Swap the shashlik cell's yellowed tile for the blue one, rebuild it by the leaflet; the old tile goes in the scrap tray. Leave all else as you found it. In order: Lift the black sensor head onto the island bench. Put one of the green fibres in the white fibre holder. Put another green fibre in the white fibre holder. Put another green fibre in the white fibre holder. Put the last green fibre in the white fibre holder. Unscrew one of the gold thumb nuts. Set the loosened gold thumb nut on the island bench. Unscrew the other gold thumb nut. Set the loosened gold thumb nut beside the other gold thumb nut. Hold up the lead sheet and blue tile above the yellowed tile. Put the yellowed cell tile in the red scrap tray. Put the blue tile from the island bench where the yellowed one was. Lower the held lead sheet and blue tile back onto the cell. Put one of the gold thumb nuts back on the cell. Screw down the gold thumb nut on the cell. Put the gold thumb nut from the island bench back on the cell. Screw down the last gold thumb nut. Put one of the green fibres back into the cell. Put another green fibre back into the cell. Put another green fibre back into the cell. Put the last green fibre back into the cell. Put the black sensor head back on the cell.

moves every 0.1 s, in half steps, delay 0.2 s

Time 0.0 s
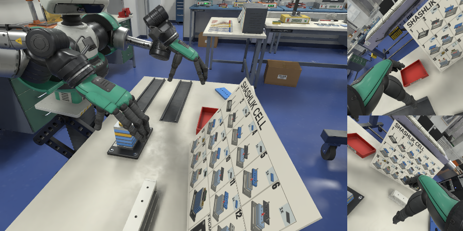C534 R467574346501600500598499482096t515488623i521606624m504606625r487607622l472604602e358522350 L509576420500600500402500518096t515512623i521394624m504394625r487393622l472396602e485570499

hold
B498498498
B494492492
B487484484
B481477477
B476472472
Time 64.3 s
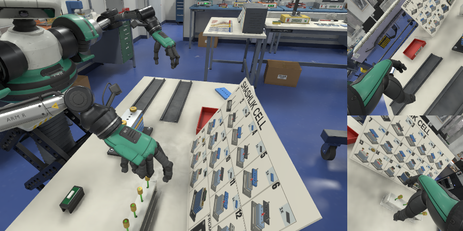C534 R481595335504600498596495473079t515498624i523592625m506594625r490540566l479539559e375559314 L489582477500600500417500556077t515499624i524407626m506407625r490460566l479461560e417546557

R483484541501538502500t500513500i500487500m500488500
R481496542501540502500t500513500i500487500m500488500
R482500544500540500500t500511500i500488500m500488500
R481500542500540500500t500510500i500495500m500493500
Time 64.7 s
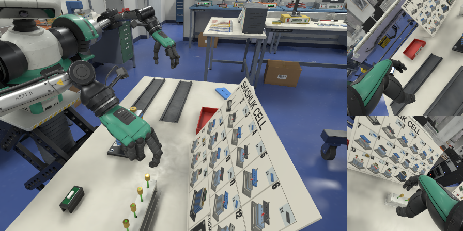C534 R477591342503600498586496449049t515514624i523577625m506579625r490540566l479539559e380557315 L489582477500600500417500556077t515499624i524407626m506407625r490460566l479461560e417546557

R480498543501540502500t500507500i500495500m500495500
R480500543501540502500t500503500m500497500
R482500544501540502500t500499500i501500500m500499500e547494523
R482500544501540502500t500504499i500498499m500497499r500500499l500500499e545492524
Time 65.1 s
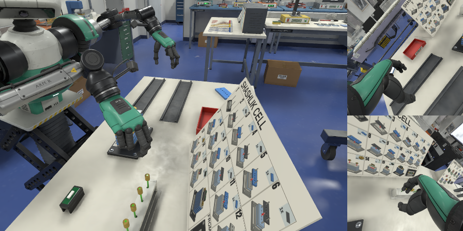C534 R472591352503600498565497424031t515523624i523569625m506570625r490540566l479539559e387558319 L489582477500600500417500556077t515499624i524407626m506407625r490460566l479461560e417546557

R482500544501540502500t500502500i500499500m500499500r499500500l500500501e548482529
R481500542501540502500t500504500i500498500m500498500l501500500e544470529
R481500542501540502500t500505499i500497500m500498500r500500497l500501498e542462530
R481498542501540502500t500499500i500501500m500501500r500500501l501500500e538454531
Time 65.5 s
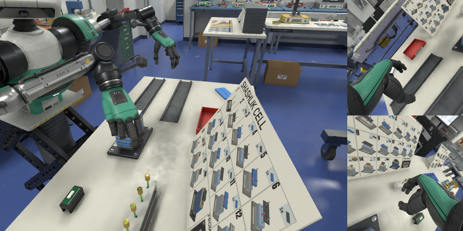C534 R469591360502600498544498410028t515525624i524568625m506568625r490540566l479539560e397554324 L489582477500600500417500556077t515499624i524407626m506407625r490460566l479461560e417546557

R480500543501540502500r500500501l500500501e535444535
R480498540501540502500r500500502e530434538
R480500540501540502500e528436542
R480500540501540502500e526444543
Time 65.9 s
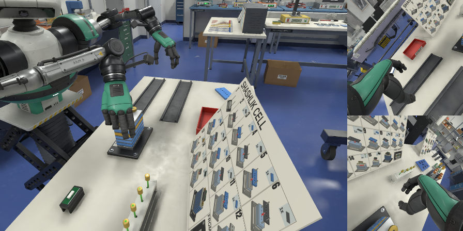C534 R465591369501600499517499401029t515525624i524569625m506569625r490540566l479539560e404543331 L489582477500600500417500556077t515499624i524407626m506407625r490460566l479461560e417546557

R481498542500540500500e526456543
R482500539501540502500e523468542 Le498502501
R484498536503536501500e520470540
R485500533503532501500e515478533
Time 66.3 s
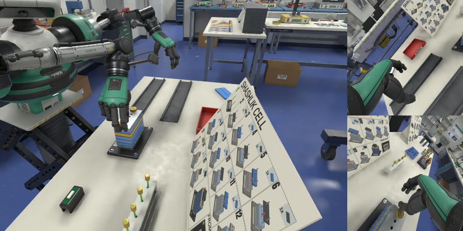C534 R461591378501600499488499401029t515525624i524569625m506569625r490540566l479539560e410533340 L489582477500600500417500556077t515499624i524407626m506407625r490460566l479461560e417546557

R486498527500526500500e513476532
R488500522501522502500e507476526
R492498517500516500500e505478523
R495502510501510502500e504490514
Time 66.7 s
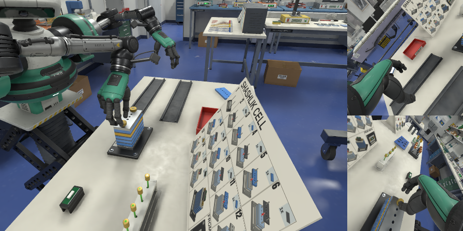C534 R458591384500600500468500405029t515525624i524569625m506569625r490540566l479539560e412528347 L489582477500600500417500556077t515499624i524407626m506407625r490460566l479461560e416546557

R499500506e499486510
R498502501502502499500e497486507
Re497486507
hold
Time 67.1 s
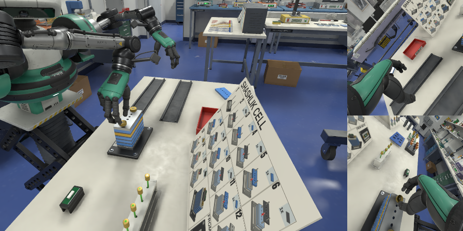C534 R457592386500600500463500407029t515525624i524569625m506569625r490540566l479539560e412525349 L489582477500600500417500556077t515499624i524407626m506407625r490460566l479461560e417546557

R500500500
hold
hold
hold
hold
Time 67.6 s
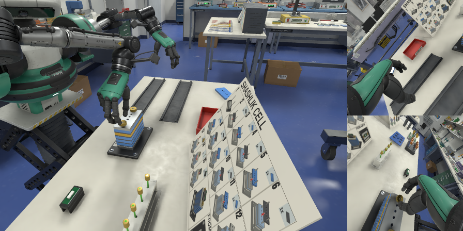C534 R457592386500600500463500407029t515525624i524569625m506569625r490540566l479539560e412524350 L489582477500600500417500556077t515499624i524407626m506407625r490460566l479461560e416546557

hold
R500508500500506500500e502496508
R501516502500514500500e506496513
R502518503500516500500e507498515
R502516503500514500500e506498513
R499514503500510500500e503494512
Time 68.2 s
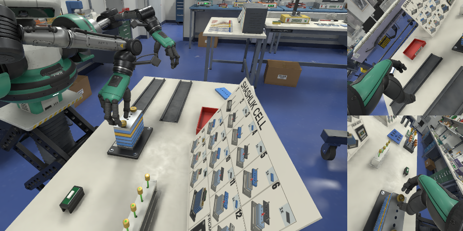C534 R458594386500600500456500410029t515525624i524569625m506569625r490540566l479539560e413523352 L489582477500600500417500556077t515499624i524407626m506407625r490460566l479461560e416546557

R500508500502508499500e499488510
hold
hold
hold
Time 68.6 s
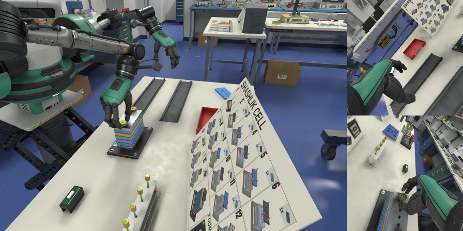C534 R458597386501600501451501413029t515525624i524569625m506569625r490540566l479539560e413522354 L489582477500600500417500556077t515499624i524407626m506407625r490460566l479461560e416546557

hold
R498500501500498500500t500505500i500496500m500495500
R498498501500496500500
R500498500500494500500i500496500
R500498500500494500500t500504500i500496500m500495500
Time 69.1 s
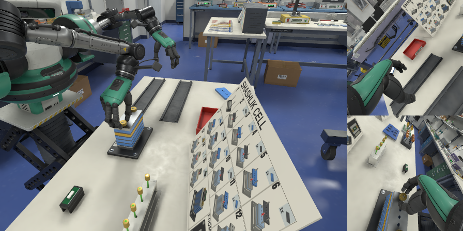C534 R458597386501600501452501412023t515528624i524566625m506566625r490540566l479539560e413522354 L489582477500600500417500556077t515499624i524407626m506407625r490460566l479461560e417546557

R500500500500494500500t500499500i500496500
R500500500500492500500i500496500m500501500
R500500500500482500500t500501500i499500500m500499500
R499500503500466500500t501513497i499495499m500494498r500500499l500500499
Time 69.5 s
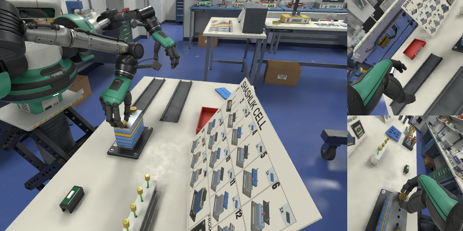C534 R458596386501600501457501410020t515528624i524563625m506563626r490540566l479539560e413522353 L489582477500600500417500556077t515499624i524407626m506407625r490460566l479461560e417546557

R499500503500438500500t502522493i499491497m500489496r500500497l501500497
R498500501500410500500t501518494e468478471
R499498498500396500500t500520493i498489496m499489495r500500497l501501497
R499498498500392500500t500521493i498489496m499488495r500500497l501500497
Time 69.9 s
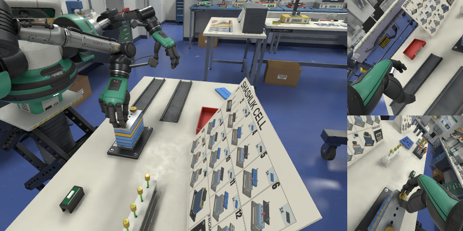C534 R458597387500600501498501400016t517532624i524562625m507563625r490540564l479539557e409519350 L489582477500600500417500556077t515499624i524407626m506407625r490460566l479461560e417546557

R499498498500392500500t500524491i498488495m499487494l500500498e441494438
R499498498500392500500t501527489i498486495m500486494r500500497l500500498
R497498499500392500500t501529488m500486493l500500498e423514425
R497498499502392499500r500501497l500501498
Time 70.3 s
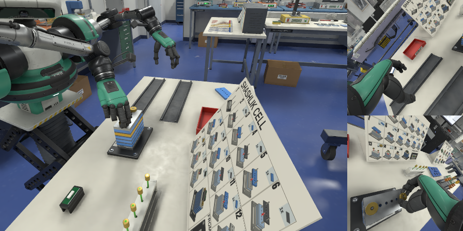C534 R458596386500600501569500427015t517531624i524561625m506562625r490540561l479540555e397518337 L489582477500600500417500556077t515499624i524407626m506407625r490460566l479461560e416546557

R499498498502394499500t500528488l500501498e413534427
R499500498502394499500
R499500498500400500500r500501498l500501498
R499498498503410501500
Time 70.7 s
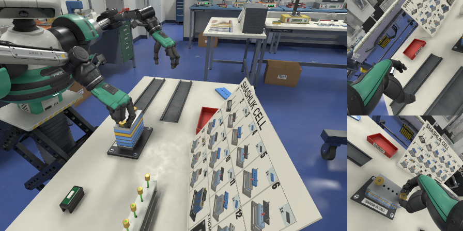C534 R458596386500600500600500496015t516532624i524562625m507563625r490541558l478541552e381524323 L489582477500600500417500556077t515499624i524407626m506407625r490460566l479461560e416546557

R501498497503416501500e473532479
R501500497503418501500t502527489m498484493r499502499
R501500497502420499500
R501500497503416501500
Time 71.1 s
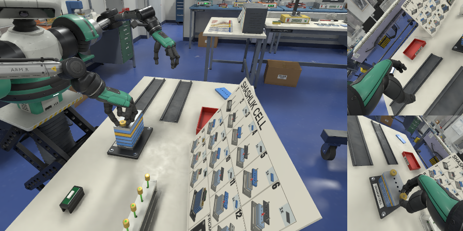C534 R458596386501600499583500555015t515532624i524562625m507563625r490542556l478541551e375532318 L489582477500600500417500556077t515499624i524407626m506407625r490460566l479461560e416546557

R502500499501410502500
R502500499502404503500
R502498499502398503500e570532523
R502498499501394502500
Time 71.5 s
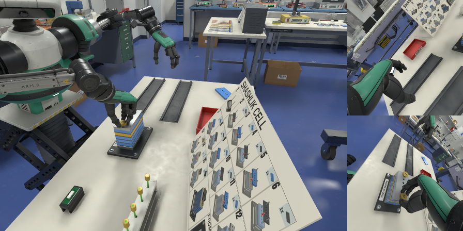C534 R458596385501600499535500594015t516532624i523562625m505562625r490543556l478541551e381541317 L489582477500600500417500556077t515499624i524407626m506407625r490460566l479461560e416546557

R502498499501392502500e587514545
R503500501501390502500
R503498501499390503500t500527489e585506563
R501498502499392503500
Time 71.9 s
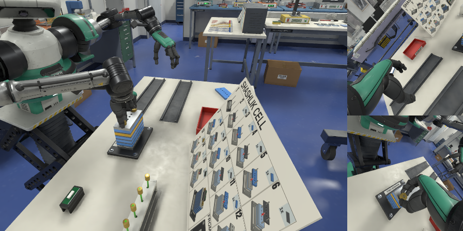C534 R458596385502600500459500591015t516532624i523562625m505562625r490543556l478541551e398545325 L489582477500600500417500556077t515499624i524407626m506407625r490460566l479461560e417546557

R501498502499392503500e567498567
R501498502499414503500
R501498502498456504500
hold
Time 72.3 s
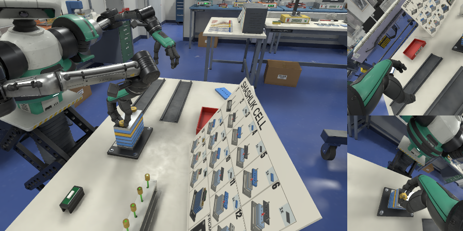C534 R458596386501600502409501542015t516532624i523562625m505562625r490543556l478541551e411545337 L489582477500600500417500556077t515499624i524407626m506407625r490460566l479461560e417546557

hold
hold
R499498503500504500500t499514496i499493498m500492497
R498498501500508500500t501500500i500499500m500499500
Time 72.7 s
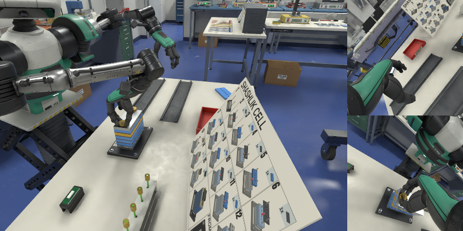C534 R458596386500600501407500537015t516532624i523562625m505562625r490543556l478541551e412545339 L489582477500600500417500556077t515499624i524407626m506407625r490460566l479461560e417546557

R498498501500518500500t500499500i500501500m500501500
R500500500500530500500t500499500i500502500m500502500
R500500500500560500500t500499500i500502500m500502500e471494468
R500500500500588500500t500498500i500503500m500502500
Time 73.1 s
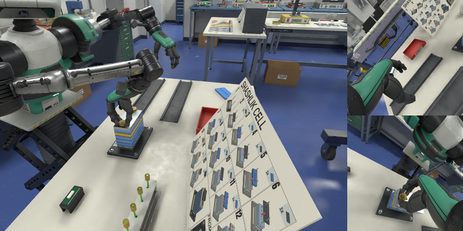C534 R458596386501600501412500548019t516529624i524563625m505564626r490543556l478541551e410545337 L489582477500600500417500556077t515499624i524407626m506407625r490460566l479461560e416546557

R499498498500602500500t500495500i500505500m500504500r500498504l500499503
R496498498502606499500t500496500i500505500m501503500r500499503e422496438
R497498499502606499500i500503500r500498507l501498506
R497498499502606499500m501501500r500500504l501499504e417484453
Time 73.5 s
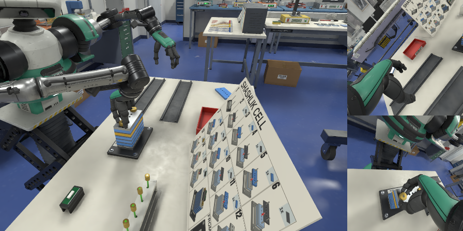C534 R458596385501600500462501592028t516525624i524569625m505568626r490542559l478540553e398544326 L489582477500600500417500556077t515499624i524407626m506407625r490460566l479461560e416546557

R498500501502606499500i500499500r500500504l501500502
R498498501501606497500r500500502l500500502
R498498501502600499500t499500500r500500502e436464483
R498498501502592499500
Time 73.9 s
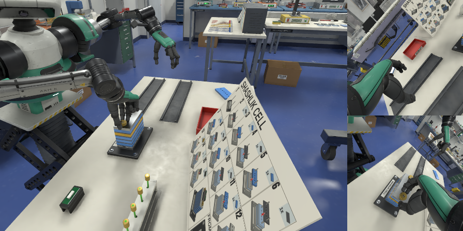C534 R458596385500600499536500593029t516525624i524569625m506569626r490541563l479540557e382541317 L489582477500600500417500556077t515499624i524407626m506407625r490460566l479461560e416546557

R499498503499586498500r500500501l501500502
R498500504499584498500r500499501
R498500504499582498500e500478507
R499500503500586500500r500499501e520502506
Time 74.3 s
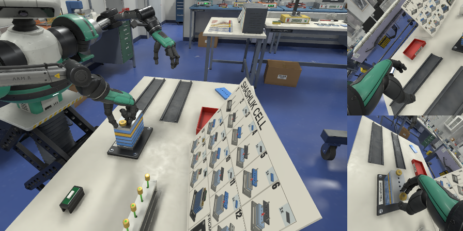C534 R458596386500600500584500554029t515525624i524569625m506569626r490541565l479539559e375532317 L489582477500600500417500556077t515499624i524407626m506407625r490460566l479461560e416546557

R502498503500592500500
R502498503499600498500
R501498502497604499500
R501500502497606499500e585462563
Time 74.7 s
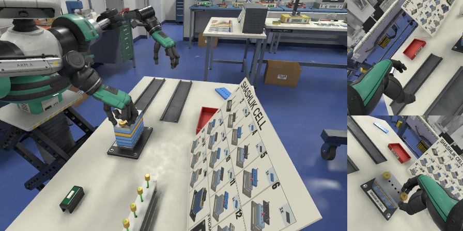C534 R457596386500600502600500492029t515525624i524569625m506569626r490540566l479539560e382530321 L489582477500600500417500556077t515499624i524407626m506407625r490460566l479461560e417546557

R503500501497606499500
R501498502496606500500e584466582
R500500500497606502500e575474583
R500500500498606501500
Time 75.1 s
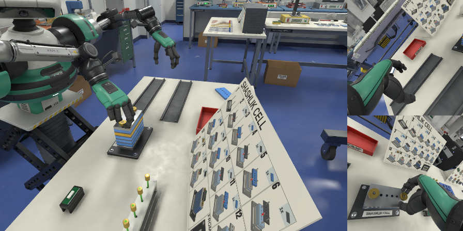C534 R458596387501600502567501426029t515525624i524569625m506569626r490540566l479539560e398523334 L489582477500600500417500556077t515499624i524407626m506407625r490460566l479461560e417546557

R500500500499606503500e554492572
R500500500499606503500e542480575
R500498500498604501500
R500496500498572501500
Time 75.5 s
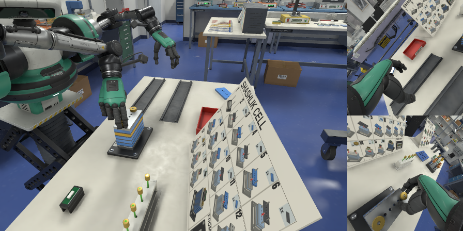C534 R458597387501600502498502400029t515525624i524569625m506569626r490540566l479539560e409520349 L489582477500600500417500556077t515499624i524407626m506407625r490460566l479461560e417546557

R499500498499532503500
R499500498
hold
Rt500502500i500498500m500497500
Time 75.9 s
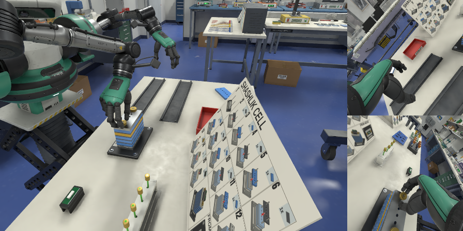C534 R458596387501600501465501406029t515525624i524569625m506569626r490540566l479539560e412521353 L489582477500600500417500556077t515499624i524407626m506407625r490460566l479461560e417546557

R500498500500498500500t500505500i500495500m500494500
R498498497500496500500i500495500
R498498497500496500500t500504500i500495500m500494500
R499500498500494500500t500504500i500494500m500500499
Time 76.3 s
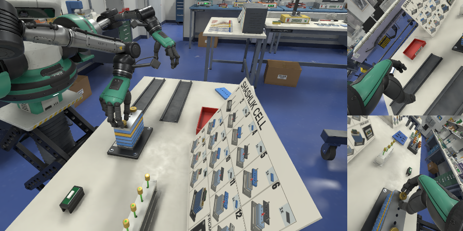C534 R458596387500600501467501406021t515529624i524565626m506565626r490540566l479539560e412521353 L489582477500600500417500556077t515499624i524407626m506407625r490460566l479461560e417546557

R500500500500494500500t500499500i500496500e497492502
R500500500500492500500t501504499i499498499m500497499l500500499
R500500500500484500500t501509497i499496498m500494498r500500497l500500497
R500500500500472500500t501506498i499498498m500495499
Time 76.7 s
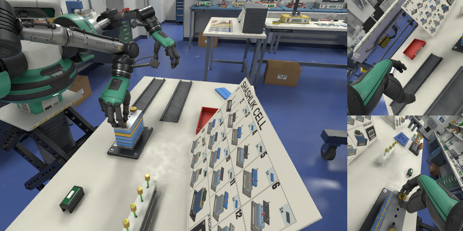C534 R458596386500600501471501404020t515528625i524563626m506564625r490540566l479539560e411520353 L489582477500600500417500556077t515499624i524407626m506407625r490460566l479461560e416546557

R500498500500444500500t500506498i499497499r500500497
R500498500500412500500t500507498i499496499r500500497l501501498e465482465
R500498500500394500500t500508498m500496499l501501498
R500498500500390500500t500509498i500495499r500500497l501501498e441488438
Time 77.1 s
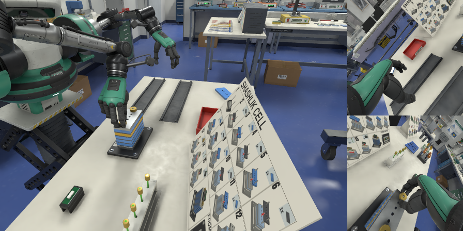C534 R458596386500600501510501400018t515529624i523563625m506562625r490540562l479540556e407518348 L489582477500600500417500556077t515499624i524407626m506407625r490460566l479461560e417546557

R500498500502390499500t500510497i500494498m500495498r500501497l500500498
R498498501502392499500t500511497l500500498e424512422
R497498499500392500500r500501497l500500498
R498500501500390500500l500501498e415534428
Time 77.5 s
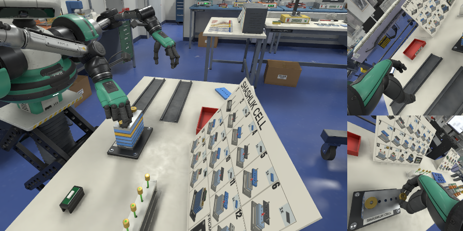C534 R458596386500600501578500437017t515530624i524562625m507562625r490541559l479540554e394518334 L489582477500600500417500556077t515499624i524407626m506407625r490460566l479461560e416546557

R498500501500392500500
R497498499502398499500
R497498499502404499500r500501499l500501499e447536464
R500500500503412501500
